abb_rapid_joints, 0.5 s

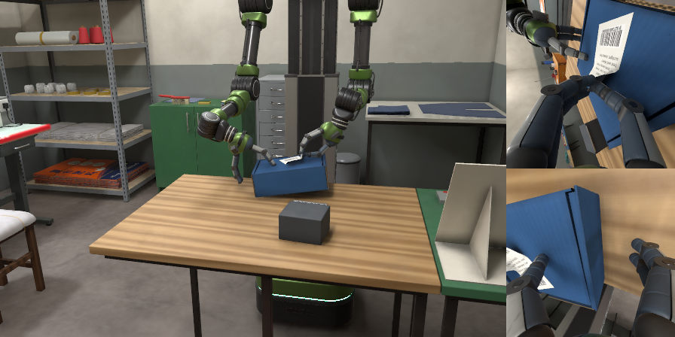R joints 9 14 67 65 -98 76, 528 -131 871, -2 45 -89, 6 -89 -45, 120, tips 0 -72 144, 12 66 146, -12 66 147. L joints -6 -4 103 17 -88 -59, 499 40 944, 35 -79 -51, -20 46 -86, 0, tips 0 10 147, 12 -1 144, -12 -8 148. Torso joints 739. Base. Camera 1974 221 1344, -93 -23 -30, -23 97 -2
T_ROB_R: MoveAbsJ [9.2,14.4,66.9,64.9,-98.1,76.4], vmax, fine, tool0;
T_ROB_R: g_MoveTo 120.5;
T_ROB_R: Set_thumb [0.0,-71.8,144.1];
T_ROB_R: Set_index [11.5,65.7,146.4];
T_ROB_R: Set_middle [-11.5,65.9,146.7];
T_ROB_L: MoveAbsJ [-6.1,-4.0,102.5,16.7,-88.2,-59.1], vmax, fine, tool0;
T_ROB_L: g_MoveTo 0.0;
T_ROB_L: Set_thumb [0.0,9.7,146.6];
T_ROB_L: Set_index [11.5,-1.3,143.7];
T_ROB_L: Set_middle [-11.5,-8.1,148.0];
Set_torso [739.2];
Set_base [0.0,0.0,0.0];

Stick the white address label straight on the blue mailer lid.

T_ROB_R: MoveAbsJ [8.3,13.9,67.3,62.1,-96.5,77.0], vmax, fine, tool0;
T_ROB_R: g_MoveTo 99.1;
T_ROB_R: Set_thumb [0.0,-39.9,149.4];
T_ROB_R: Set_index [11.5,65.8,146.3];
T_ROB_L: MoveAbsJ [-5.9,-4.2,99.0,17.0,-84.6,-60.2], vmax, fine, tool0;
T_ROB_L: Set_thumb [0.0,-5.6,139.7];
T_ROB_L: Set_index [11.5,-0.9,143.5];
T_ROB_L: Set_middle [-11.5,2.2,143.0];
Set_base [0.0,-0.2,0.0];
